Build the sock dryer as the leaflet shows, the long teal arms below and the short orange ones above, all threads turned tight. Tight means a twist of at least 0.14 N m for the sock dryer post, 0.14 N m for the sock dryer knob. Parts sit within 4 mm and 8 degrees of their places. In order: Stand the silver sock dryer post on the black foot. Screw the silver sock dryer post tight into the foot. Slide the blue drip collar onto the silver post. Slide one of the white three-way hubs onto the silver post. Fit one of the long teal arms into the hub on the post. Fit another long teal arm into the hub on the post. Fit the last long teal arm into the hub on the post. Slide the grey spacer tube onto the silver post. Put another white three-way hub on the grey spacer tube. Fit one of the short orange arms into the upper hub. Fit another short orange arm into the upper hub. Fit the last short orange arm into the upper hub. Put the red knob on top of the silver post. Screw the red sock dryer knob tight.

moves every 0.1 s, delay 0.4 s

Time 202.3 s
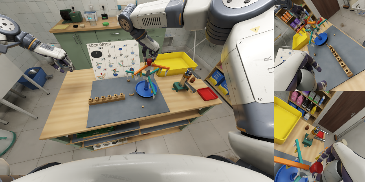C551 R519575368500600500600500497014t515526624i515565625m507545563r490542556l478542551e553513314 L405579350500600500402500480014t515474624i515433625m506457574r490459566l479461560e367553272

Rt500497500i500504500
Rt500495500i500506500m500500501r500500501l500500501
Rt500495500i500506500m500499505r500500502
Rt500497500m500498507r500498506l501498505
Rt501500500m499499507r500499504l500499503
R500500500500497500500m499500506l501497504
R500500500500487500500t500501500r500500502l501498503
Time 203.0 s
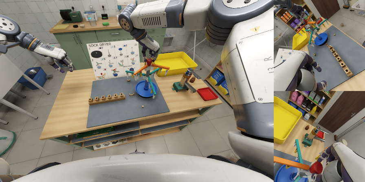C551 R519575368500600500600500497021t515521624i515571625m507545564r490542557l478542552e553513314 L405579350500600500402500480014t515474624i515433625m506457574r490459566l479461560e367553272

R500500500500475500500l501499503
R500500500500460500500m500500501r500500502e527484490
R500500500501451500500r500500502
R500499499500446500500r500500502l500500501
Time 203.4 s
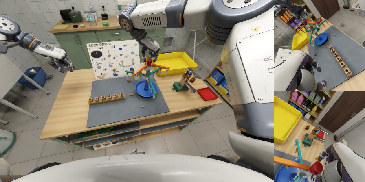C551 R520575368500600500600500500023t515520624i515574625m506543573r490541561l478539556e555512313 L405579350500600500402500480014t515474624i515433625m506457574r490459566l479461560e367553272

R500500499500445500500r500500502e549495487
R500500500500445501500
R500500500500446501500e551508487
R500499500500446501500
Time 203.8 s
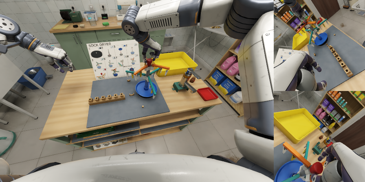C551 R519576368500600500583500555023t515520624i515574625m506543574r490541564l479539558e568507309 L405579350500600500402500480014t515474624i515433625m506457574r490459566l479461560e367553272

R500499500500447500500
R501501500500449500500e539523492
R501501501500451501500
R500500501500454502500
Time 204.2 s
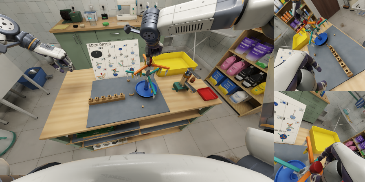C551 R519575368500600499520501598023t515520624i515574625m506543574r490541566l478538559e589510304 L405579350500600500402500480014t515474624i515433625m506457574r490459566l479461560e367553272

R500500501500456501500e517539506
R500500501500456501500e509543511
R501501501499455500500
R501501501500453500500
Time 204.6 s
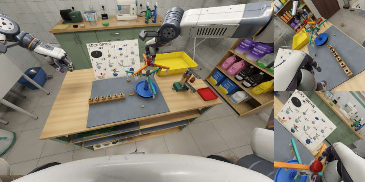C551 R519575368501600500451501587023t515520624i515574625m506543574r490541566l478538559e602520302 L405579350500600500402500480014t515474624i515433625m506457574r490459566l479461560e367553272

R499501500500449500500
R499501500500446500500
R499501500500444500500e456511524
R499500500500447500500
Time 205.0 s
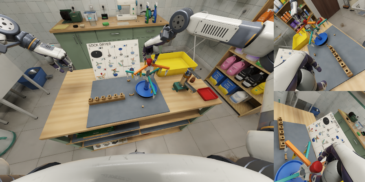C551 R519575368501600500409501541023t515520624i515574625m506543574r490541566l478538559e602535307 L405579350500600500402500480014t515474624i515433625m506457574r490459566l479461560e367553272

R499499500500457500500
R499500499499469499500
R500501499500483499500
R500500500500494499500
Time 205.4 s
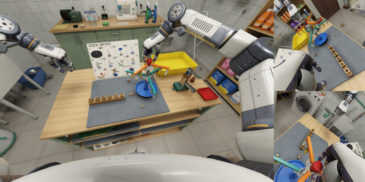C551 R519575368500600501405500468023t515520624i515574625m506543574r490541566l478538559e586541316 L405579350500600500402500480014t515474624i515433625m506457574r490459566l479461560e367553272

hold
hold
hold
R500500500
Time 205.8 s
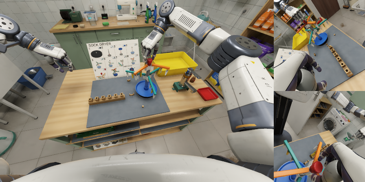C551 R519575367499600500424499435023t515520624i515574625m506543574r490541566l478538559e577541320 L405579350500600500402500480014t515474624i515433625m506457574r490459566l479461560e367553272

Rt500505500i500496500
hold
Rt500505500i500496500
Rt500504500i500495500
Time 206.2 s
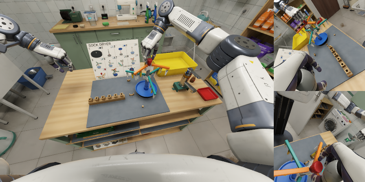C551 R519575368500600500424500435023t515520624i515574625m506543574r490541566l478538559e577541320 L405579350500600500402500480014t515474624i515433625m506457574r490459566l479461560e367553272

Rt500504500
Rt500499500i500495500
Rt500504499i500496499
Rt501511497i501490497m500500498r500500498l501501498
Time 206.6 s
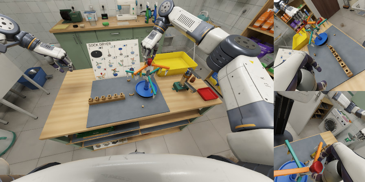C551 R519575368500600500424500435016t515525624i515570625m506543574r490541566l478538559e577541320 L405579350500600500402500480014t515474624i515433625m506457574r490459566l479461560e367553272

Rt502518495i502485495m500500497r500500497
Rt502518495i502485495m500500497l501501497
R500500500500503500500i502484495m500500497r500500497
R500500500500512500500m500500497r500500497l501500498e514497496
R500500500500524500500i502485496m500500497l500500498
R501500500500538500500m500500497r500500497l500500498
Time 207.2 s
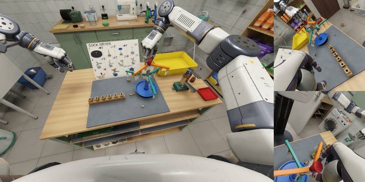C551 R519575368500600500424500435013t515527624i515567625m506543571r490541563l479539557e577541320 L405579350500600500402500480014t515474624i515433625m506457574r490459566l479461560e367553272

R501500500500549500500e548496480
R501500500500554501500m500500497r500501497l500501498
R500500500501553501500
R500500500501550501500e528477478
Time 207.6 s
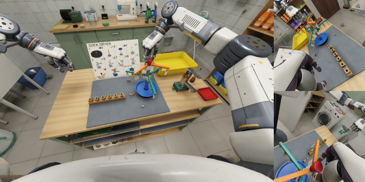C551 R519575368501600500407501462013t515527624i515567625m506544567r490541560l479540554e587541316 L405579350500600500402500480014t515474624i515433625m506457574r490459566l479461560e367553272

R500500500501548500500i502484495m500501498r500501498l500501499e517466480
R500500500500546500500
R500500500500546501500
R500500500500546501500e490469494
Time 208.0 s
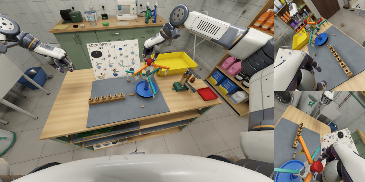C551 R519575368500600500406500534013t515527624i515567625m506544565r490541558l478541552e602535307 L405579350500600500402500480014t515474624i515433625m506457574r490459566l479461560e367553272

R500500500500547500500
R500500500500548500500
R500500501500551500500e464474507
R500500501500554500500
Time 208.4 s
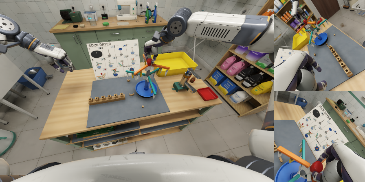C551 R519575367500600500446500584013t515527624i515567625m506545563r490542556l478541551e602522303 L405579350500600500402500480014t515474624i515433625m506457574r490459566l479461560e367553272

R500500500500555500500e450481512
R500500500500555500500
R500500501500555500500e447493512
R500500500500554500500
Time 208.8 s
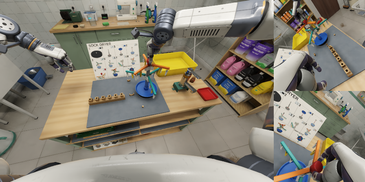C551 R519575368500600500514500599013t515527624i515567625m506545563r490542556l478541551e589512305 L405579350500600500402500480014t515474624i515433625m506457574r490459566l479461560e367553272

R500500500499554499500
R500501500499553500500e454509510
R500500500500544500500
R500500500500532500500
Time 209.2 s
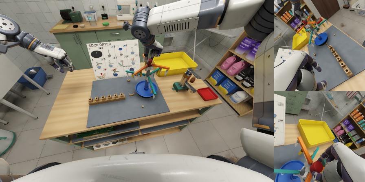C551 R519575368499600501579500561013t515527624i515567625m506545563r490542556l478541551e569509310 L405579350500600500402500480014t515474624i515433625m506457574r490459566l479461560e367553272

R501500500499518500500
hold
hold
R500500499
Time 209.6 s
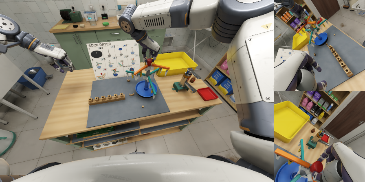C551 R519575368500600500600500503013t515527624i515567625m506545563r490542556l478541551e555513313 L405579350500600500402500480014t515474624i515433625m506457574r490459566l479461560e367553272

hold
Rt500509498i501492498
Rt499500500i500499500
Rt500498500i500502500
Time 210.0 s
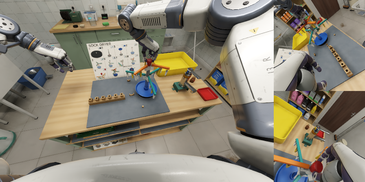C551 R519575368500600500600500497013t515527624i515567625m506545563r490542556l478541551e554514314 L405579350500600500402500480014t515474624i515433625m506457574r490459566l479461560e367553272

Rt500496500i500504500
Rt500496500i500504500
hold
Rt500497500m500499505r500498503l500499503
Ri500501500m500498507r500498506
R500500501500494500500m500499507r500500505
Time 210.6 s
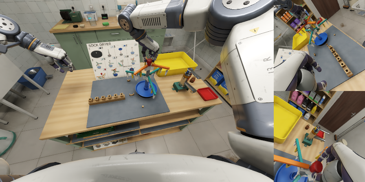C551 R519575367500600500600500497018t515524624i515570625m506545563r490542556l478541551e554514314 L405579350500600500402500480014t515474624i515433625m506457574r490459566l479461560e367553272

R500500501501484500500m500500506r500500503l501498503
R500500500501470500500m500501504r500500502l501498503e518485492
R501500499500457500500m500500502r500500502l501499503
R501499499500449500500m500500502r500500502
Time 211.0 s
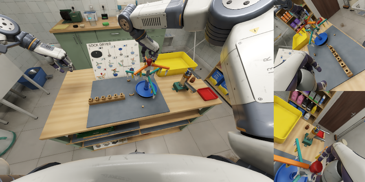C551 R519575367500600500600500498022t515521624i515572625m506543569r490540560l478540554e554514314 L405579350500600500402500480014t515474624i515433625m506457574r490459566l479461560e367553272

R500499500500446500500m500500501r500500502l500500502e545491488
R500500500500445500500r500500502
R500500500500445500500r500500502e551503487
R500500500500447501500
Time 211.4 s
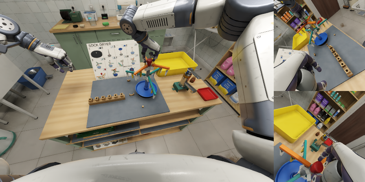C551 R519576368500600500590500544022t515520624i515573625m506543573r490541563l479539557e566508310 L405579350500600500402500480014t515474624i515433625m506457574r490459566l479461560e367553272

R500500500500446501500e550516488
R501501500500448501500
R501500500500450501500
R501500501500452501500e529527496
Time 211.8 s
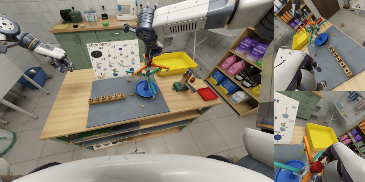C551 R519575368500600500533500594022t515520624i515573625m506543574r490540566l478539559e585509305 L405579350500600500402500480014t515474624i515433625m506457574r490459566l479461560e367553272

R501500502500455501500
R500501501500456501500e515540507
R500501501500455501500
R501501501500454500500
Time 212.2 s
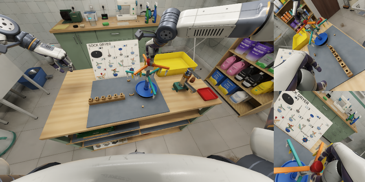C551 R519575367501600500461501592022t515520624i515573625m506543574r490540566l478539559e600519302 L405579350500600500402500480014t515474624i515433625m506457574r490459566l479461560e367553272

R500500501500452500500
R499501500500449500500
R499501500500446500500
R500501500500445500500
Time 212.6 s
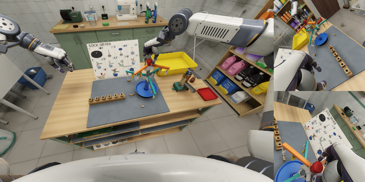C551 R519575368500600500414500551022t515520624i515573625m506543574r490540566l478539559e603533306 L405579350500600500402500480014t515474624i515433625m506457574r490459566l479461560e367553272

R500500500499450500500e451504521
R499500500499460499500
R499500500500473499500
R500500500500486499500
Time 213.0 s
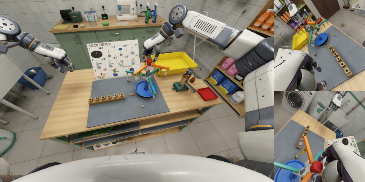C551 R519576368500600501402500481022t515520624i515573625m506543574r490540566l478539559e590542315 L405579350500600500402500480014t515474624i515433625m506457574r490459566l479461560e367553272

hold
hold
hold
hold
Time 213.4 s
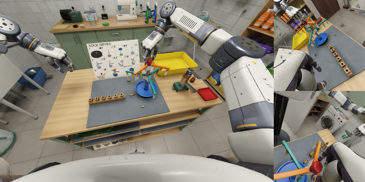C551 R519576368499600500423499436022t515520624i515573625m506543574r490540566l478539559e577542320 L405579350500600500402500480014t515474624i515433625m506457574r490459566l479461560e367553272

hold
hold
R499500500
hold
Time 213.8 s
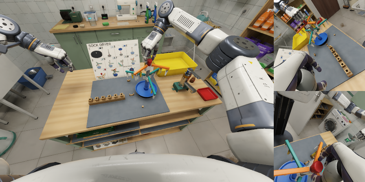C551 R519576368500600500424500435022t515520624i515573625m506543574r490540566l478539559e577542320 L405579350500600500402500480014t515474624i515433625m506457574r490459566l479461560e367553272

hold
hold
Rt500505500i500496500
hold
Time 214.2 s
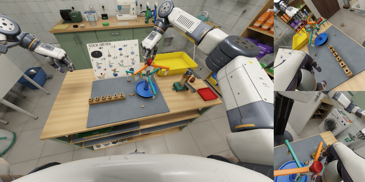C551 R519576368500600500424500435022t515520624i515573625m506543574r490540566l478539559e576542320 L405579350500600500402500480014t515474624i515433625m506457574r490459566l479461560e367553272

Ri500496500
Rt500504500i500496500
Rt500501500i500496500
Rt500499500i500496500
Rt500503499i500498499
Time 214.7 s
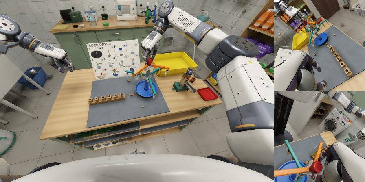C551 R519576368500600500424500435017t515524624i515570625m506543574r490540566l478539559e576542320 L405579350500600500402500480014t515474624i515433625m506457574r490459566l479461560e367553272

Rt501511498i501492498m500501498r500500498l500501499
Rt501517496i502486496m500500497r500500497l501501497
Rt501518495i502485496m500500497
R500500499500505500500i502484495m500500497r500500497l501501497
R500500499500515500500m500500497r500500497
R500500500500528500500i503484496m500500497l500500498e533497488
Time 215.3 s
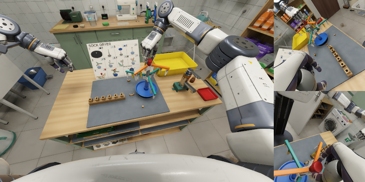C551 R519576368500600500424500435013t515526624i515567625m506544572r490541564l479539558e576542320 L405579350500600500402500480014t515474624i515433625m506457574r490459566l479461560e367553272

R500500500501542500500t503517496m500500497r500500497l500500498
R500500500501551500500
R500500500500554501500m500500497r500501497l500501498
R500501500500553501500e535482477
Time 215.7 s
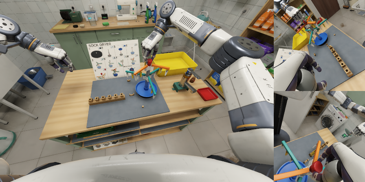C551 R519575368500600500412500452013t514527624i515566625m507544568r490540561l479540555e583541318 L405579350500600500402500480014t515474624i515433625m506457574r490459566l479461560e367553272

R500501499500549501500
R500501499501547500500t504517495i501485495m500501498r499501498l500501499e515467481
R499501499501545500500
R499501500500544500500
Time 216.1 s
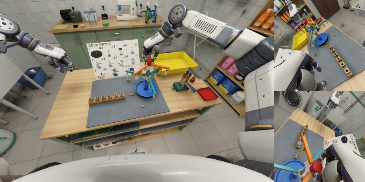C551 R519575368500600500403501523013t514527624i516566625m507544565r490541558l479541552e600537309 L405579350500600500402500480014t515474624i515433625m506457574r490459566l479461560e367553272

R499501500500545500500
R499500500500546500500e479469500
R499500500500548499500
R499501500500551499500
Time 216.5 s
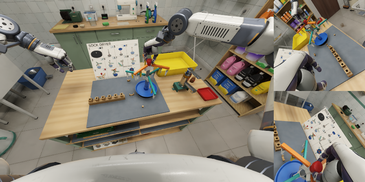C551 R519575368500600500436500577013t514527624i515567625m507545563r490542556l478542551e603525303 L405579350500600500402500480014t515474624i515433625m506457574r490459566l479461560e367553272

R499501500500554499500e454478511
R499500500500556499500
R499500500500555498500
R499501501500555498500e446496513
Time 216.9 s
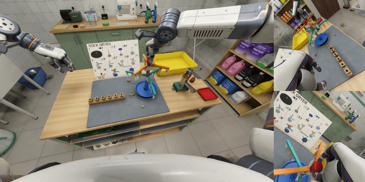C551 R519576368499600499498501600013t514527624i515567625m507545563r490542556l478542551e593514304 L405579350500600500402500480014t515474624i515433625m506457574r490459566l479461560e367553272

R499501501500555499500
R499501500499555499500e450507511
R499501500499552499500e454508509
R499500500499542499500
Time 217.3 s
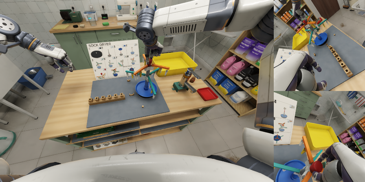C551 R519576368499600500569501573013t514527624i515567625m507545563r490542556l478542551e573509309 L405579350500600500402500480014t515474624i515433625m506457574r490459566l479461560e367553272

R499500500499530499500
R499500500499515499500
R499500500500505500500
R499500500500501500500
